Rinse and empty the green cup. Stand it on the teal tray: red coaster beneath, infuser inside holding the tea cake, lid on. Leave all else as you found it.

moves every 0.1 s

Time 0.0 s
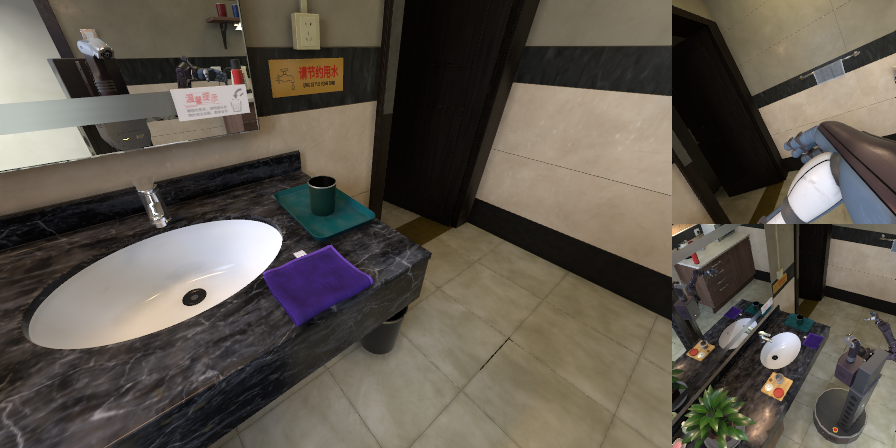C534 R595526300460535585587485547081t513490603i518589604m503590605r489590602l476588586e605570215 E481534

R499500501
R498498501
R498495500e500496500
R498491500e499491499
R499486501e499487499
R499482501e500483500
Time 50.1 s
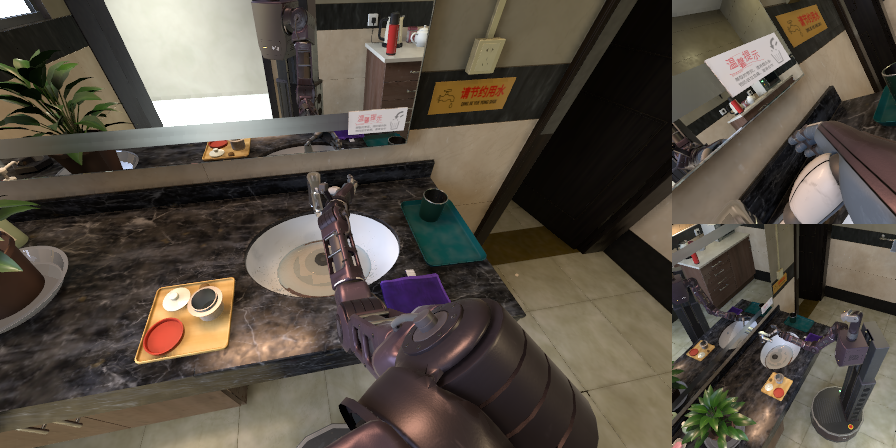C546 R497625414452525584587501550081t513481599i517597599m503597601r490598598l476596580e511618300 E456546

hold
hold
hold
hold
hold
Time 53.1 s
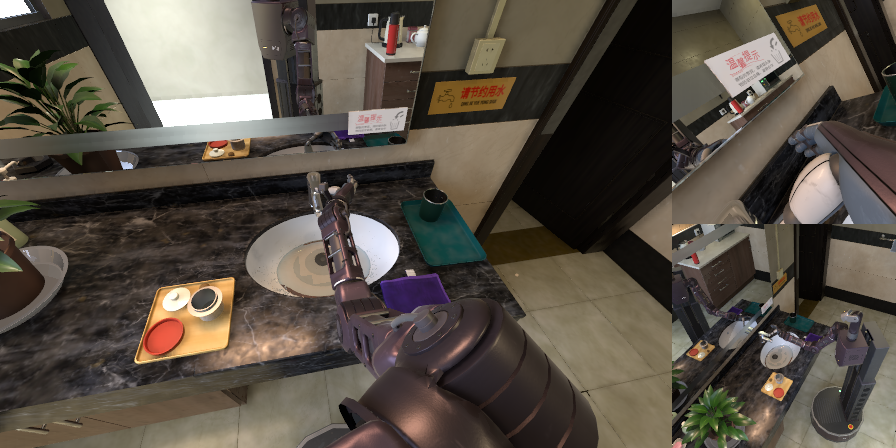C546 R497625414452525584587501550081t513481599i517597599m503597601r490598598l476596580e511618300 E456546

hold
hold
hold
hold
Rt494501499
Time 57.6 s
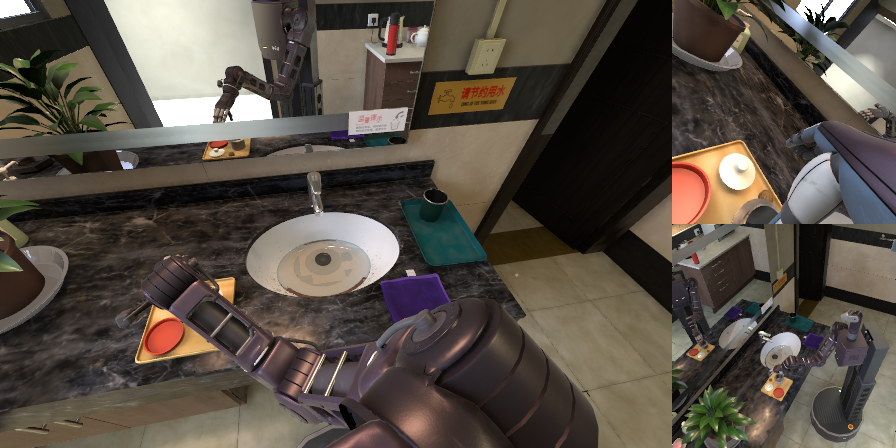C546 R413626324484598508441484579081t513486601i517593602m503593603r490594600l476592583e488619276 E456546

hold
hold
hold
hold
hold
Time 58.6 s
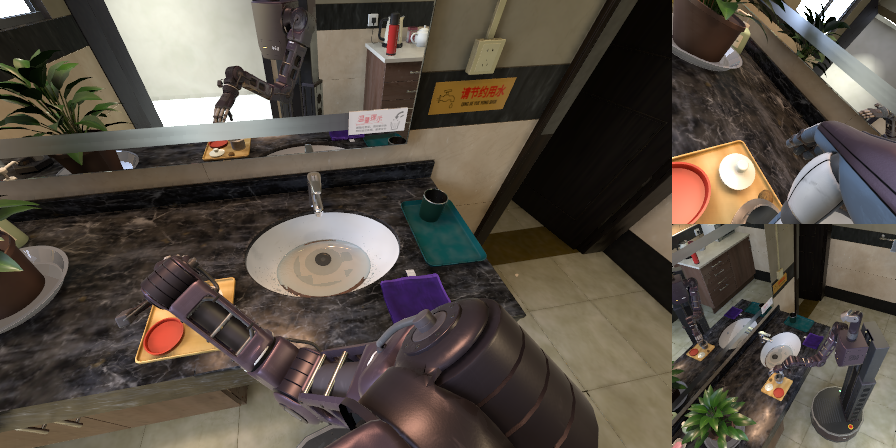C546 R413626324484598508441484579081t513486601i517593602m503593603r490594600l476592583e488619276 E456546

hold
hold
hold
hold
hold
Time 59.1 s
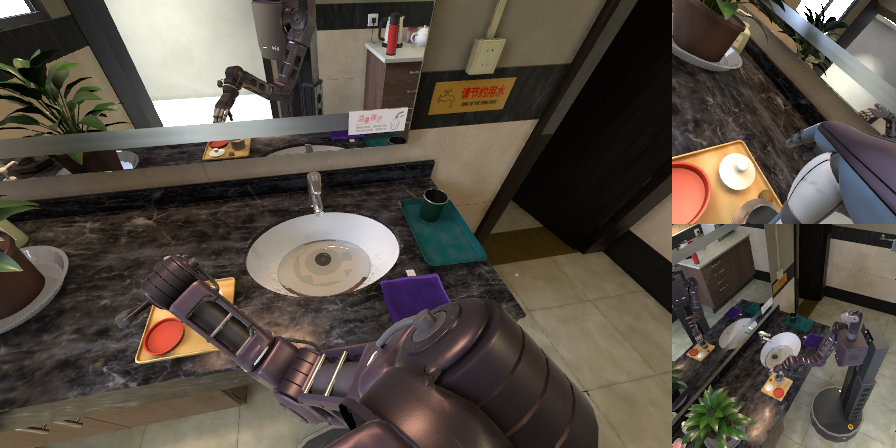C546 R413626324484598508441484579081t513486601i517593602m503593603r490594600l476592583e488619276 E456546

hold
hold
hold
hold
hold
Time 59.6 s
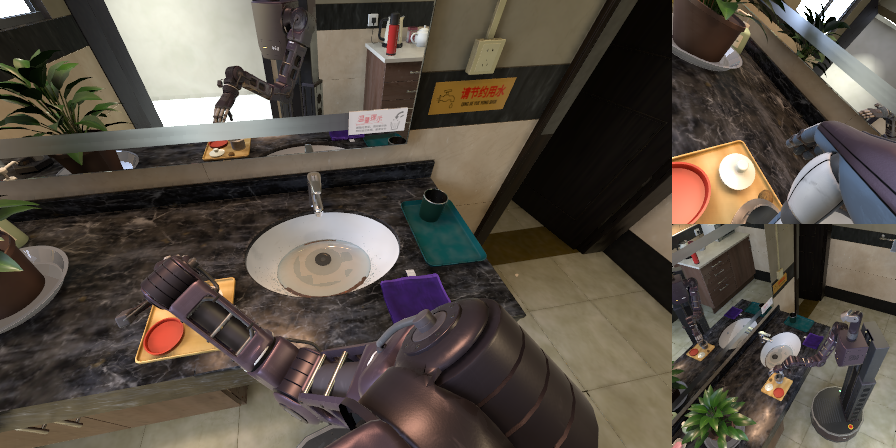C546 R413626324484598508441484579081t513486601i517593602m503593603r490594600l476592583e488619276 E456546

hold
hold
hold
hold
hold
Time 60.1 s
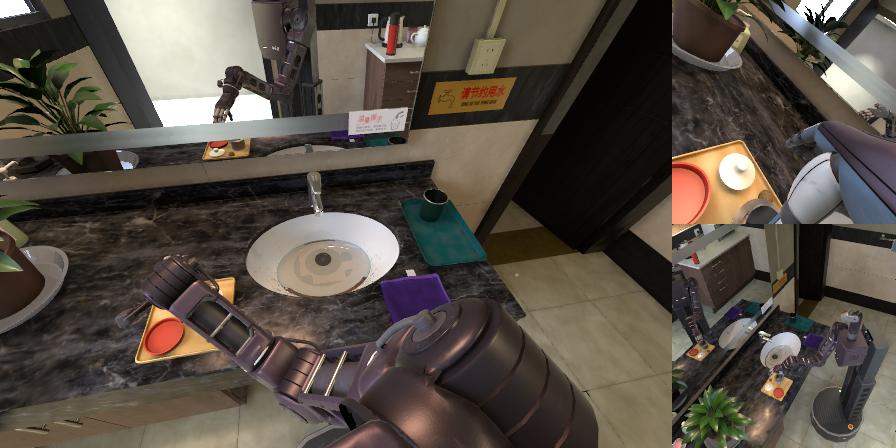C546 R413626324484598508441484579081t513486601i517593602m503593603r490594600l476592583e488619276 E456546

hold
hold
hold
hold
hold
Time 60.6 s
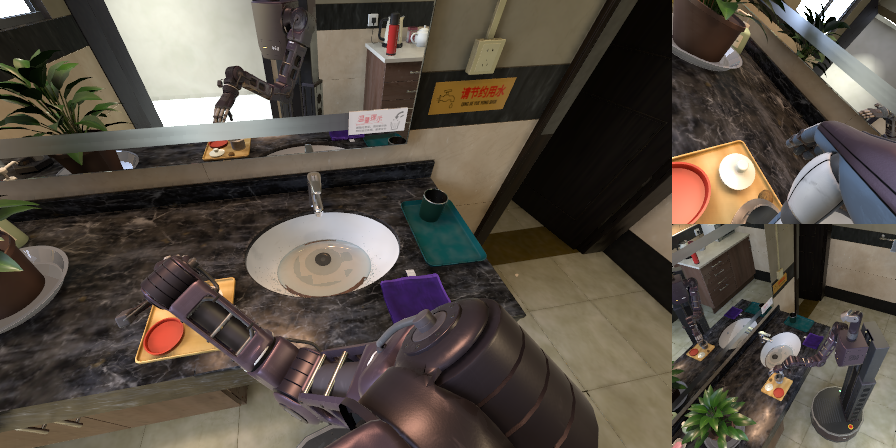C546 R413626324484598508441484579081t513486601i517593602m503593603r490594600l476592583e488619276 E456546

hold
hold
hold
hold
hold
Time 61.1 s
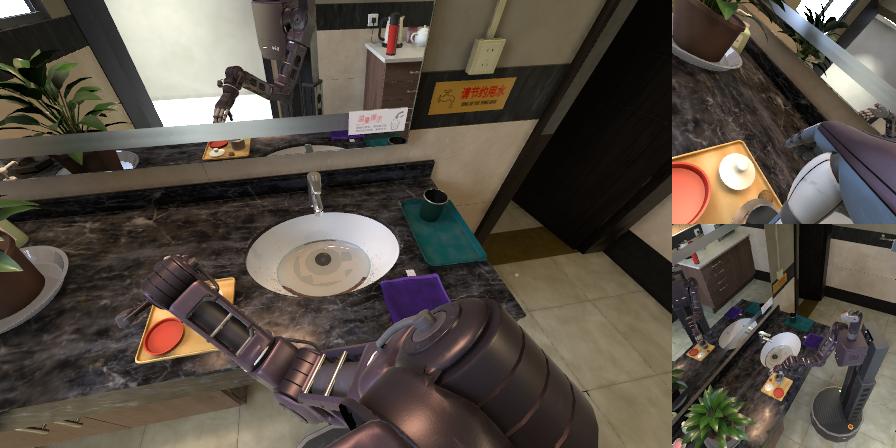C546 R413626324484598508441484579081t513486601i517593602m503593603r490594600l476592583e488619276 E456546

hold
hold
hold
hold
hold
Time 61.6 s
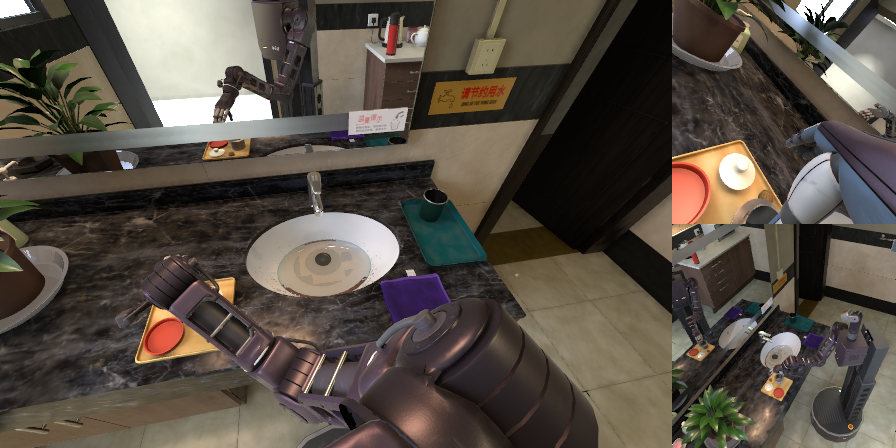C546 R413626324484598508441484579081t513486601i517593602m503593603r490594600l476592583e488619276 E456546

hold
hold
hold
hold
hold
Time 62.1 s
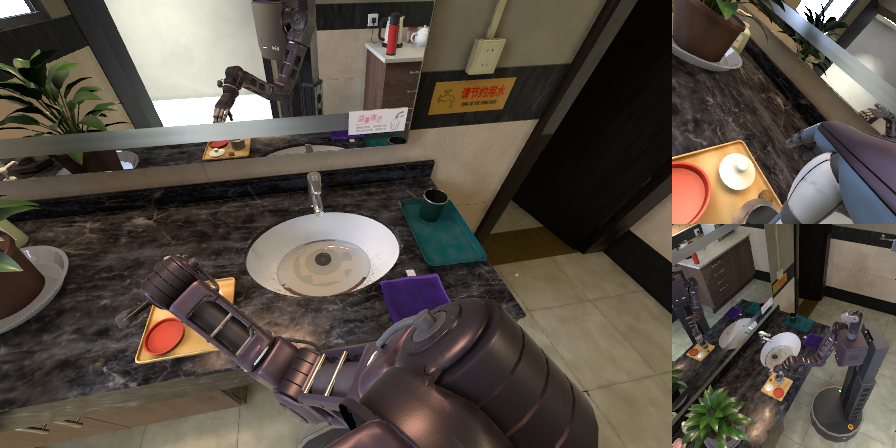C546 R413626324484598508441484579081t513486601i517593602m503593603r490594600l476592583e488619276 E456546

hold
R498499498500499500500
R491497494501497501500e499499505
R481493487501494503500e497496512
R471491479501491503500e496493519
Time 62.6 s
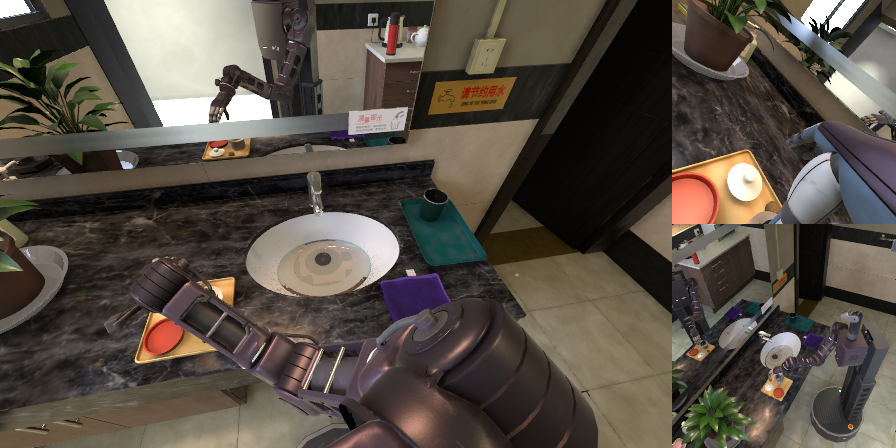C546 R408624320481598508437482576081t513486601i517593602m503593603r490594600l476592583e488618278 E456546

R466492471501488502500e494488525
R466498467501486500500e494485530
R471507467500487498500e494482534
R481517473499489495500e495480535
R492526482499492492500e497477535
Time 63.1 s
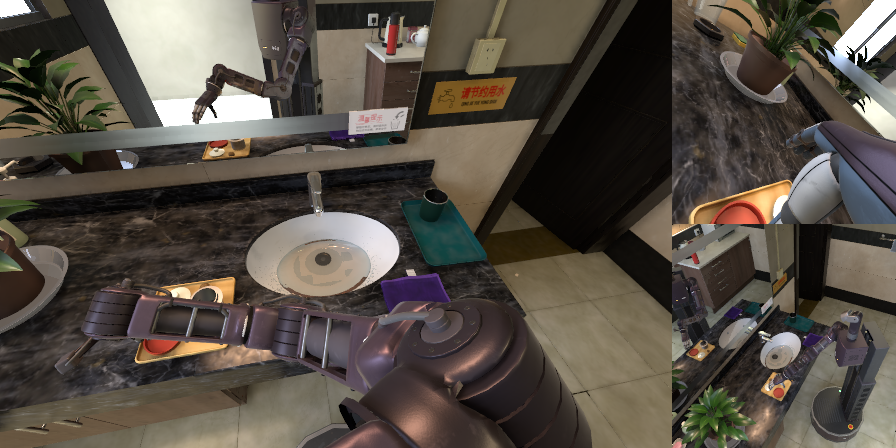C546 R394626306483598505423483561081t513486601i517593602m503593603r490594600l476592583e484610294 E456546

R502531494499496490500e499477533
R510531506500500489500e500478530
R513527513500503490500e500481524
R512520514501504492500e501484518
R509513510501503495500e501489511
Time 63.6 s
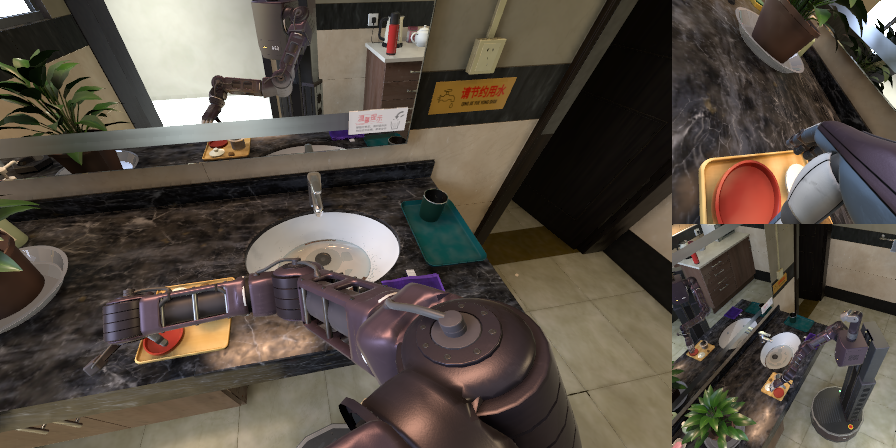C546 R399642310501600506422497562081t513486601i517593602m503593603r490594600l476592583e484600307 E456546

R505505504e501496505
Re501499502
R500499499
hold
hold
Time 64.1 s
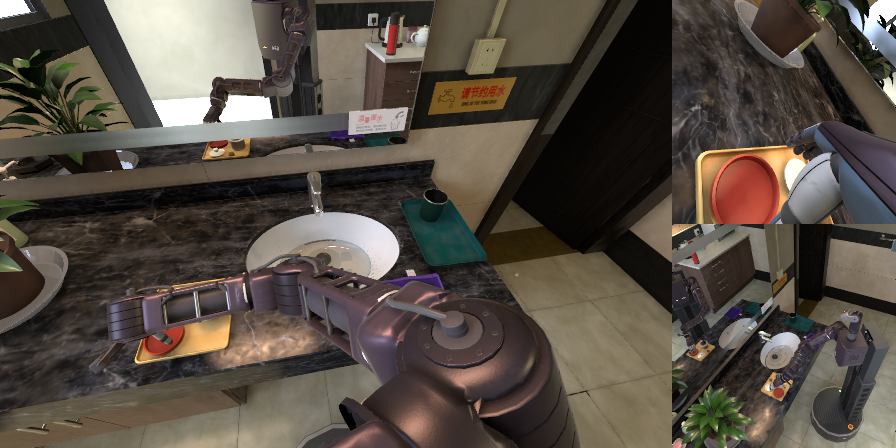C546 R400642310502600505422498562081t513486601i517593602m503593603r490594600l476592583e484598309 E456546

hold
hold
hold
hold
hold
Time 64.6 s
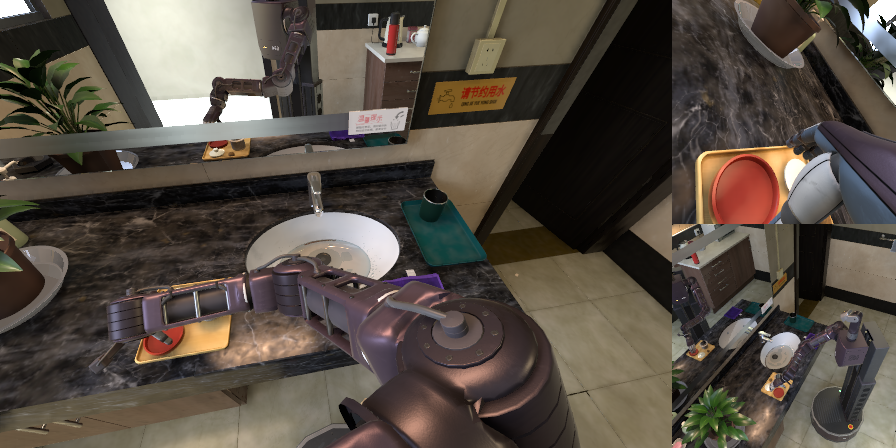C546 R400642310502600506422498562081t513486601i517593602m503593603r490594600l476592583e484598309 E456546

hold
hold
hold
hold
hold
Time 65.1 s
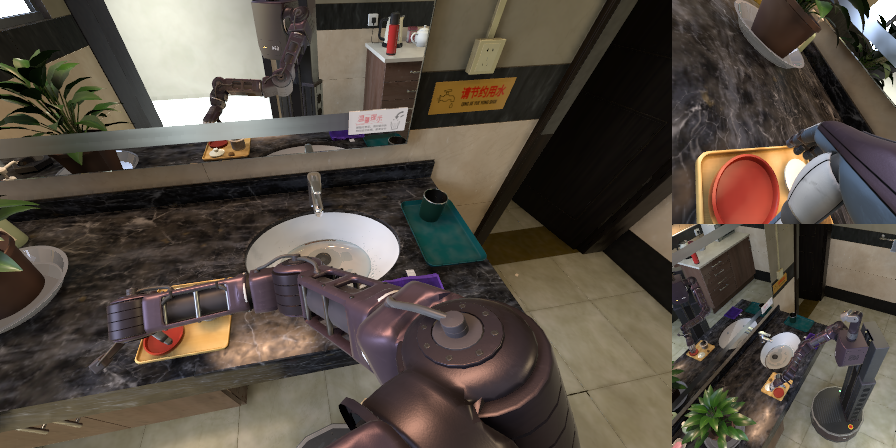C546 R400642310502600505422498562081t513486601i517593602m503593603r490594600l476592583e484598309 E456546

hold
hold
hold
hold
hold
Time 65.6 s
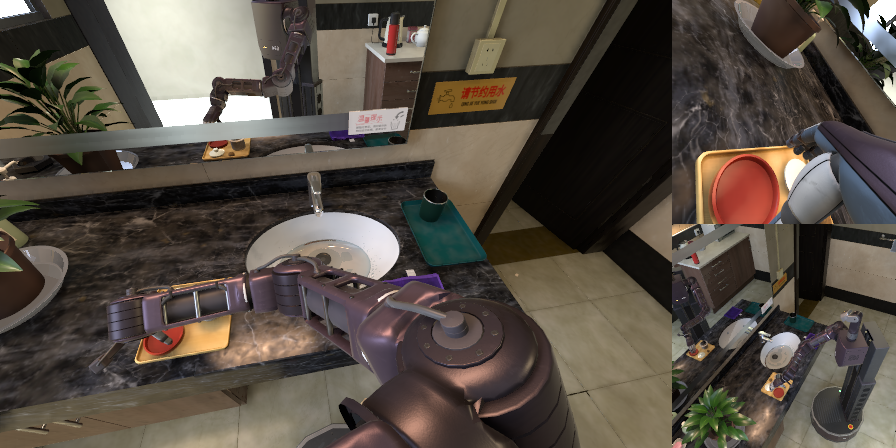C546 R400642310502600505422498562081t513486601i517593602m503593603r490594600l476592583e484598309 E456546

hold
hold
hold
hold
hold
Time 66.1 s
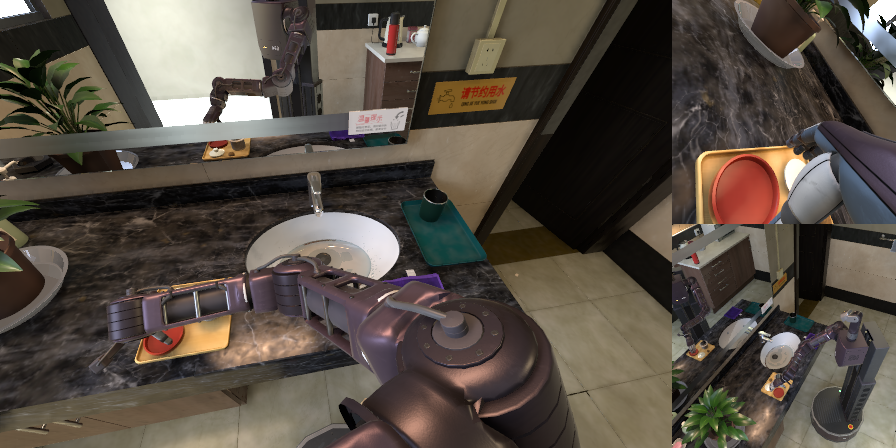C546 R400642310502600506422498562081t513486601i517593602m503593603r490594600l476592583e484598309 E456546

hold
hold
hold
hold
hold
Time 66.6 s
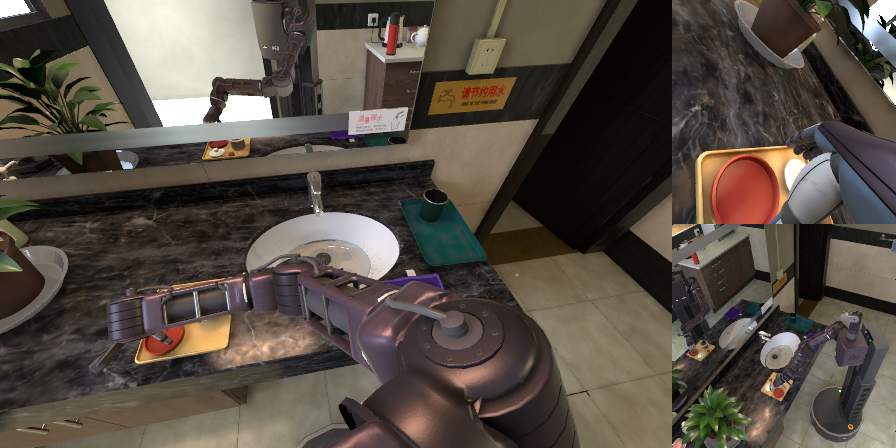C546 R400642310502600505422498562081t513486601i517593602m503593603r490594600l476592583e484598309 E456546

hold
hold
hold
hold
hold
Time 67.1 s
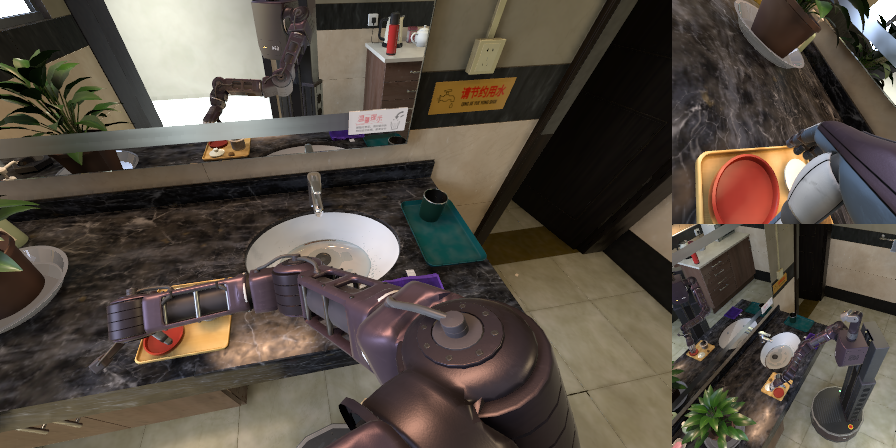C546 R400642310502600506422498562081t513486601i517593602m503593603r490594600l476592583e484598309 E456546

hold
hold
hold
hold
hold
